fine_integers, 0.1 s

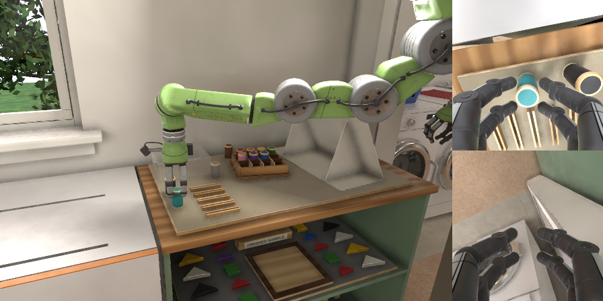R 708 -52 81, 22 20 -96, -27 95 14, 24, tips 18 -20 147, 18 20 147, -18 20 147, -18 -20 147. L -1 791 70, 0 0 -100, 90 43 0, 28, tips 18 22 146, 18 -22 146, -18 -21 146, -18 22 146. Base. Camera -746 435 494, 90 26 -35, 28 -96 1
70850,-5250,8104,-3654,28636,2483,2351,1842,-1983,14667,1842,1968,14652,-1842,1969,14652,-1842,-1970,14653,-130,79135,7010,16764,26533,-21,2771,1847,2167,14650,1842,-2204,14620,-1842,-2142,14627,-1842,2191,14622,0,0,0

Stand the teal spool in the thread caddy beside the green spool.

70854,-5266,8097,-3655,28624,2473,2343,1842,-2031,14613,1842,2001,14662,-1842,2001,14662,-1842,-2002,14663,-176,79166,6876,16776,26544,10,2786,1847,2177,14648,1842,-2216,14615,-1842,-2154,14621,-1842,2203,14617,-9,13,0
